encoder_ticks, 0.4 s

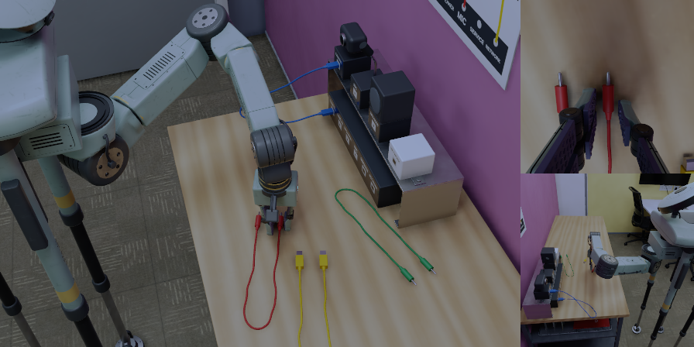R joints -36 108 84 125 74 90 21, 570 -159 20, 3 10 -99, 94 -34 0, 23. Torso joints 579. Base. Camera 388 -1043 1081, 12 69 -71, 97 -23 -6
1634,3275,3008,3474,2893,3070,2289,23,579,0,0,2048

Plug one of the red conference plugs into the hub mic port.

1634,3274,3010,3476,2897,3069,2286,0,578,0,0,2048
